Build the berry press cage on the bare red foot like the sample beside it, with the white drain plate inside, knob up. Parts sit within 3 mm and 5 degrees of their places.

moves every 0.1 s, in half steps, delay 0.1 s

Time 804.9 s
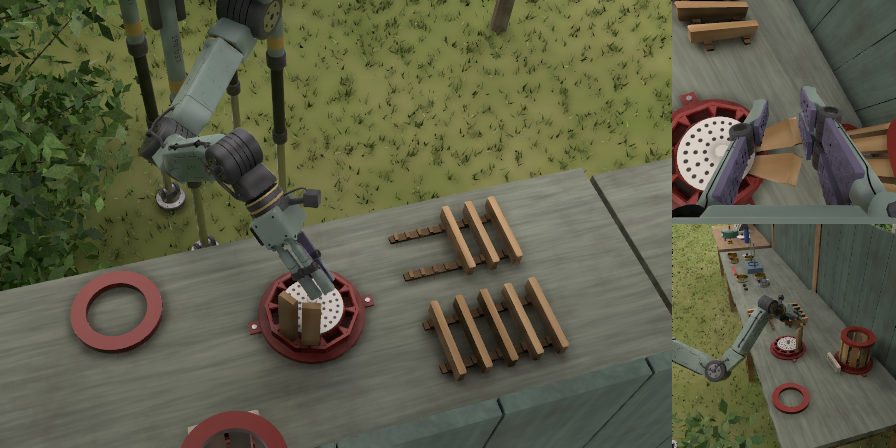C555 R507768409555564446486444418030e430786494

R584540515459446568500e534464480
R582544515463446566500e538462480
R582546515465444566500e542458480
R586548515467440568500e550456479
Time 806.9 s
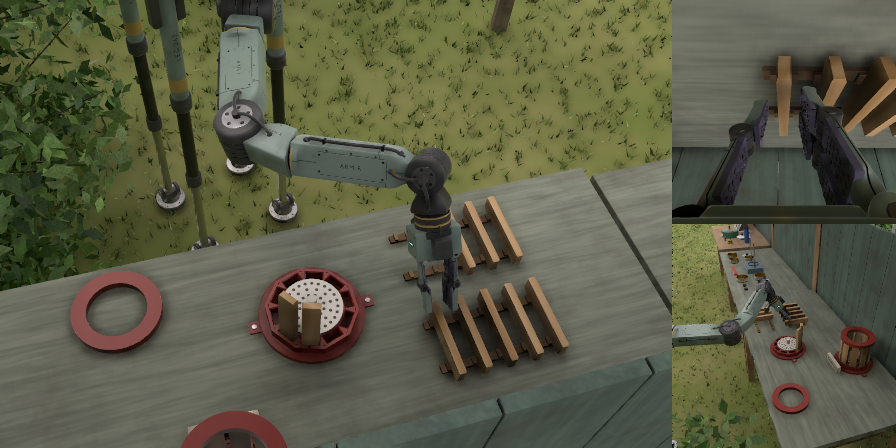C555 R557799417516583446596500528030e466765486

R500540500
R500534500
R500524500500500500470
hold
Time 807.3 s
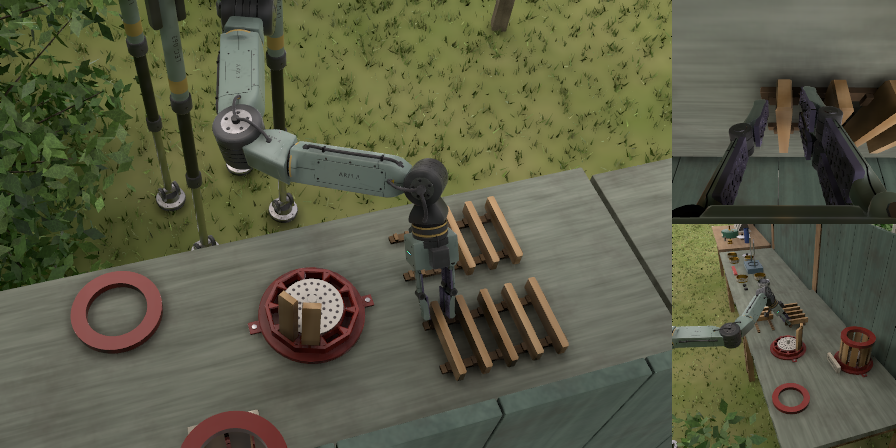C555 R557807417515583446596500528030e465769486

R500500500
hold
hold
hold
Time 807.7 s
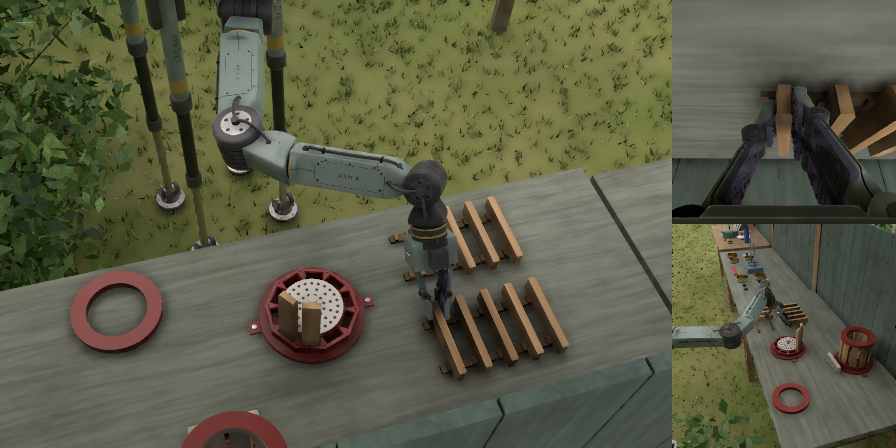C555 R557807417516583446596500528014e465769486

hold
hold
R500490500
R498478500500498502500
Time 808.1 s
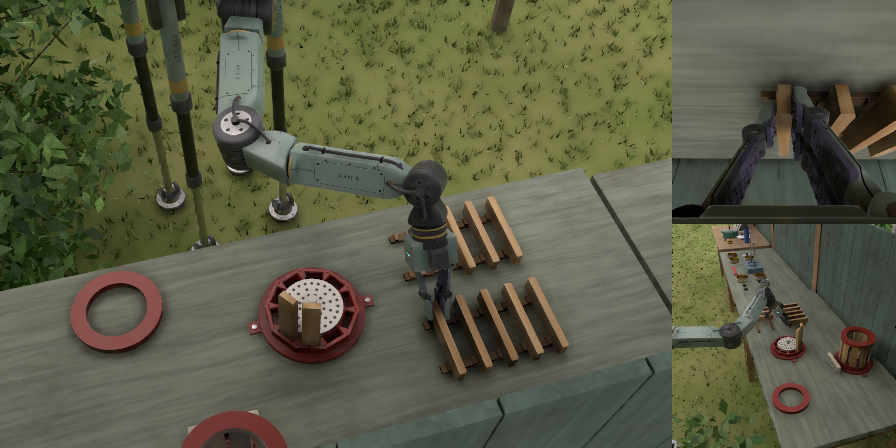C555 R557806417516583446596500528013e465769486

R492466498498492510500
R482460494494484524500
R466454490492474542500
R452448487493462560500e512434506
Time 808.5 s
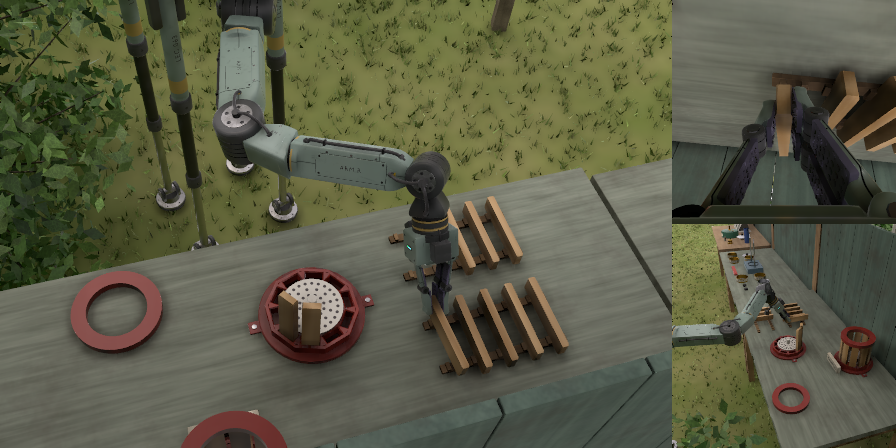C555 R555800417510583445593512535013e466765486

R442444485497454570500e518426508
R438440483501450578500e524428512
R438440483507450580500e530436514
R440442483513452578500e532444516
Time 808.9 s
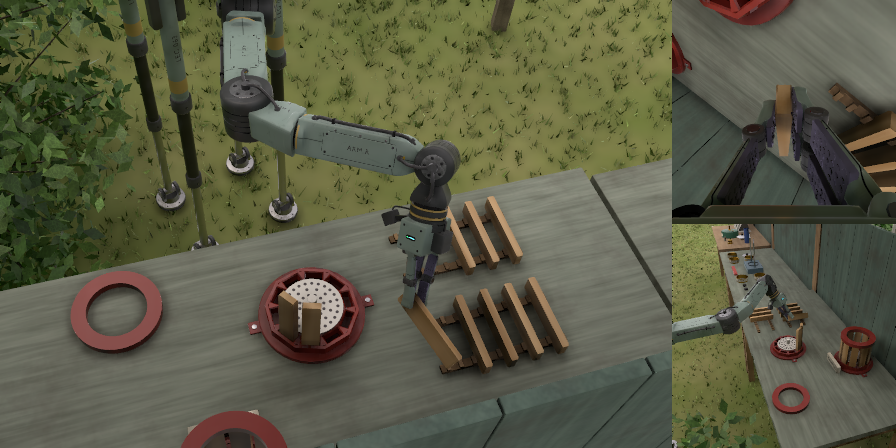C555 R541786413483581443552556565013e471748488

R438442483517452578500
R436444483523452580500
R438450483529454578500
R440456483533458578500
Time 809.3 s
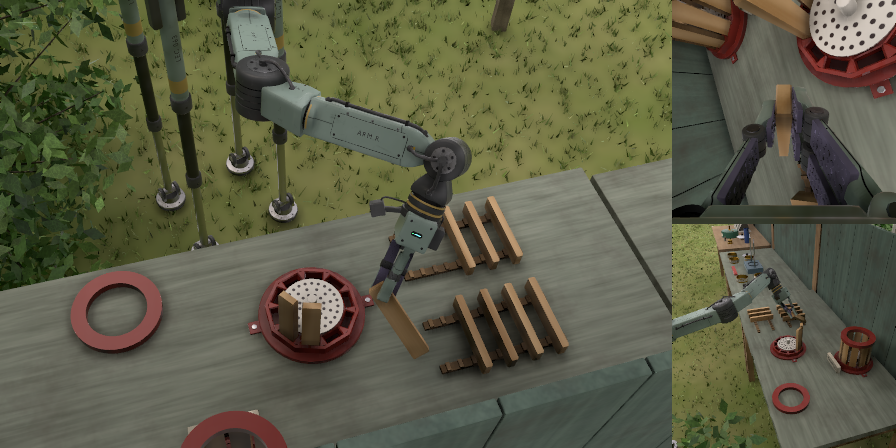C555 R529776410461575446500559581013e476741490

R440466483537460576500
R442474485541462574500e532492510
R450490487539470562500e526498508
R460502488533478548500
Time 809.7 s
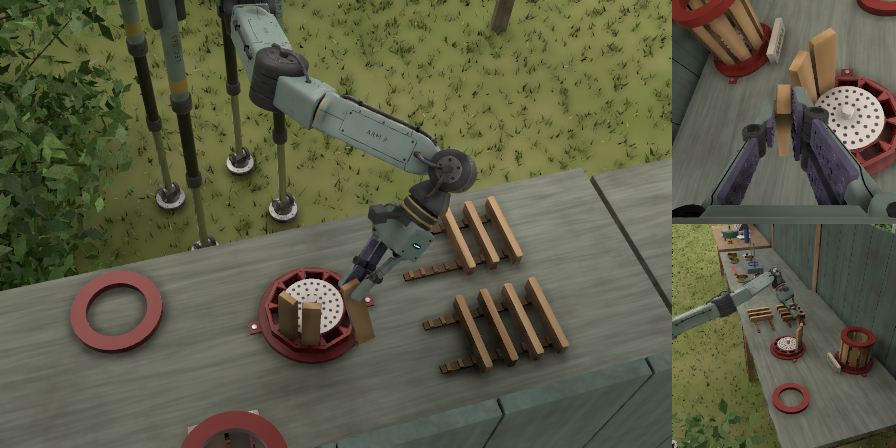C555 R516769406437561451451518585013e484738493

R474510492522486532500
R488512496512492516500
hold
R498504500502500502500
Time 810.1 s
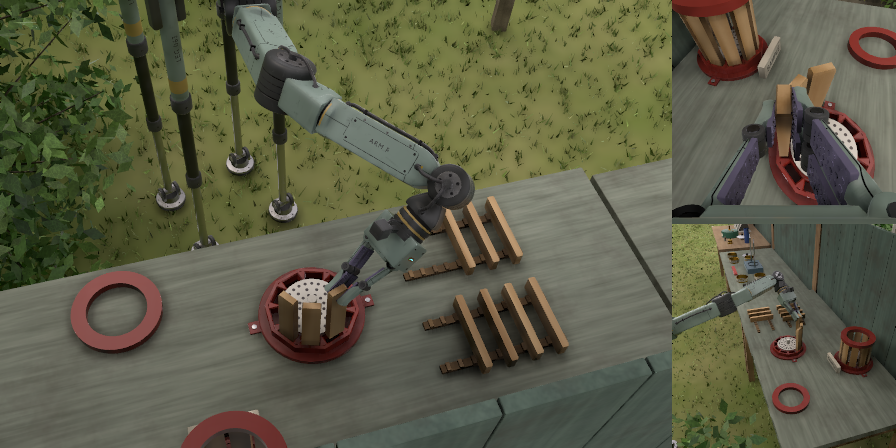C555 R512771405432556453444500583013e486739493

hold
hold
R498504500
R498510500
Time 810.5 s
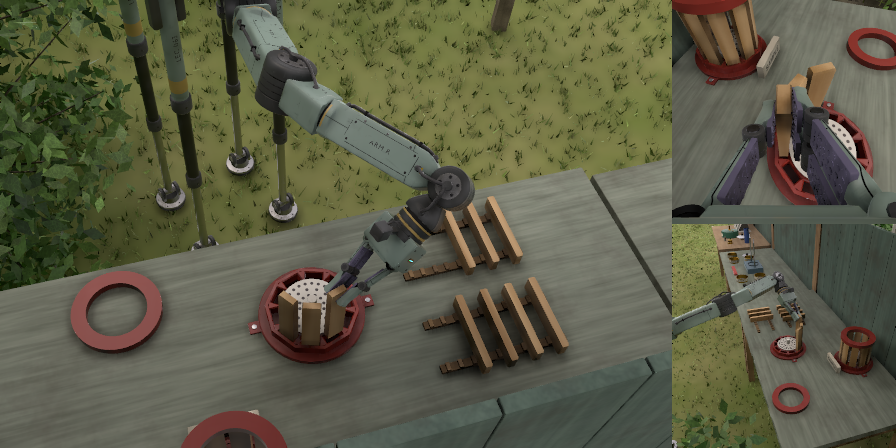C555 R512771405431556454444500583013e486740493

R498518500
R500524500
R500524500
R500524500
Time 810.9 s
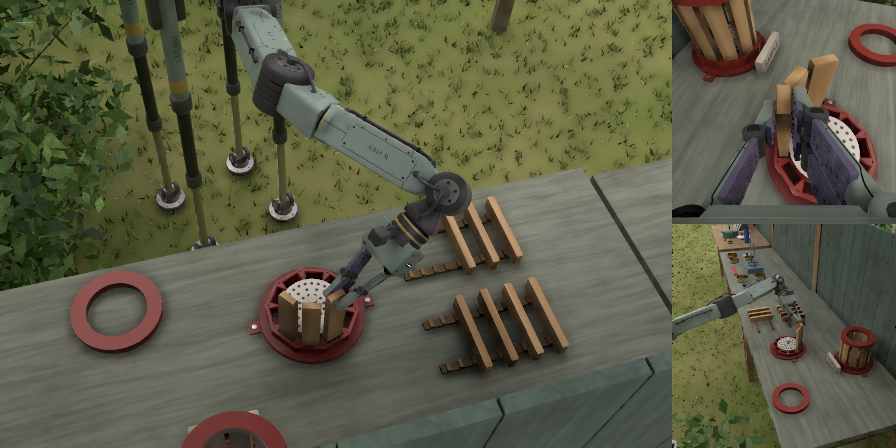C555 R512776405431556454444500583013e485741492

R500520500500498498500
R500514500
R500506500
hold
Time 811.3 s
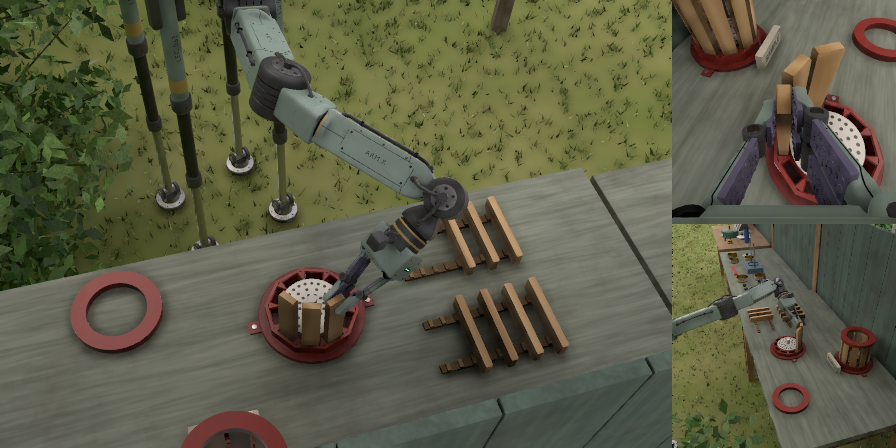C555 R512779405432556453443500582013e484742491

hold
R500502500500500500517
R500500500
R500498500
R500492500
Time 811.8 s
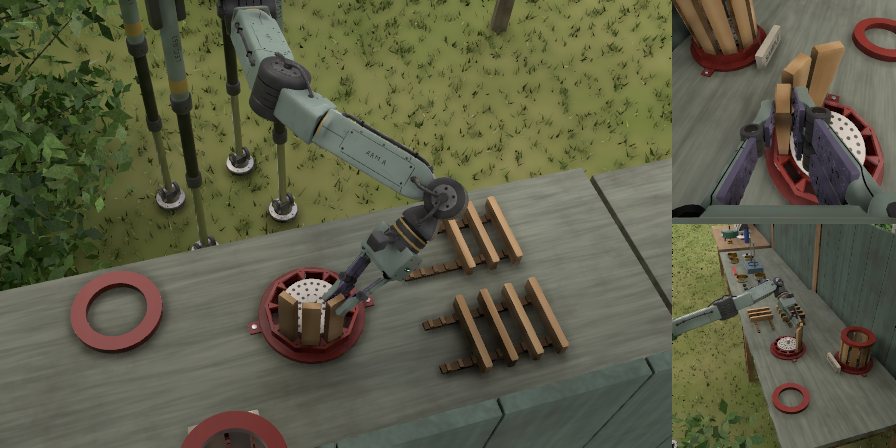C555 R512779405432556453443500582023e484743491

R500476500
R500458500
R502446504498502498500
R508444510494504492500e506468512
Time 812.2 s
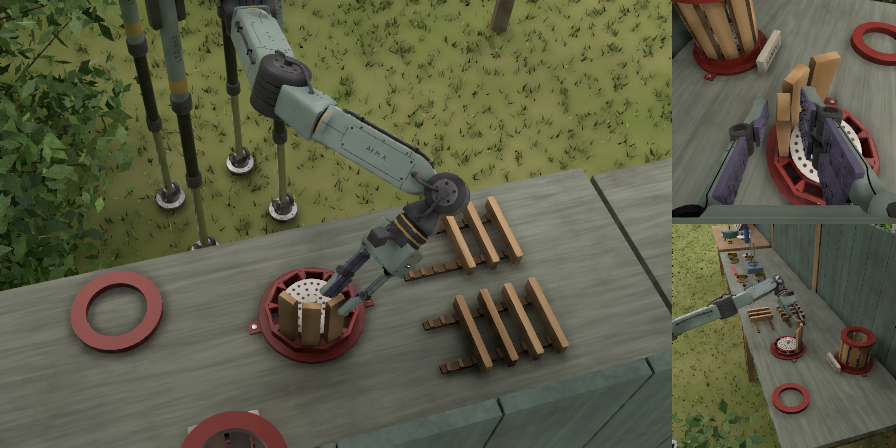C555 R512773405432557453443501582030e484740492

R522456526486510480500
R536474544476516466500
R553496563467524450500
R563510575463530440500
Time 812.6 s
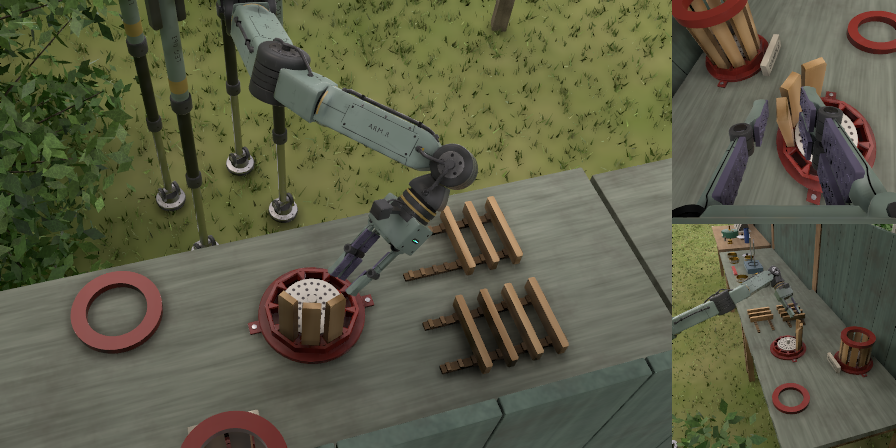C555 R516766410437561451450516585030e482735494

R571524585463536432500e456496494
R571534585467540428500e462508490
R573542587471542426500e468518488
R573548589475544426500
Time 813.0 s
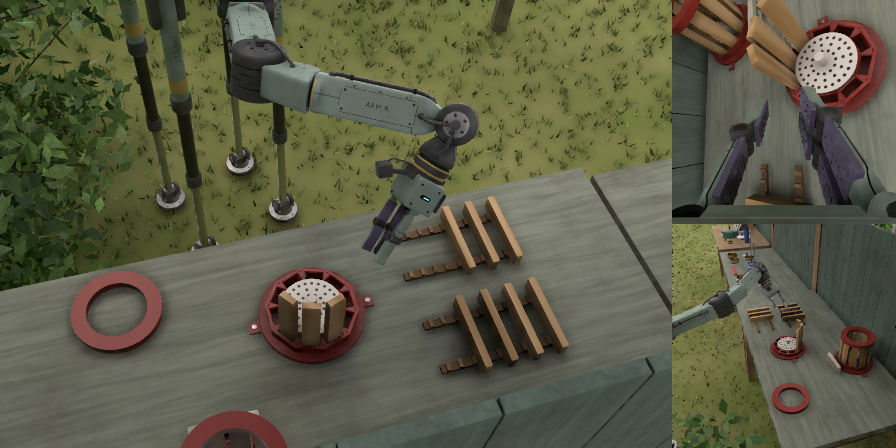C555 R530769427456572446488554583030e473733492

R575552591481548426500
R575552589485550424500e486534488
R577554589489550424500e492524492
R573554589495550426500e496534490
